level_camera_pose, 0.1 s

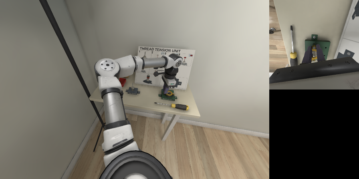R 216 442 473, 0 100 0, -8 0 100, 16. Base. Head 1 42. Camera 496, 0 67 74, 100 0 0
R554610368500600500492500600016 B500500500 E500500

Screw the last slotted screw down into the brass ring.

R554610368500600500492500600000
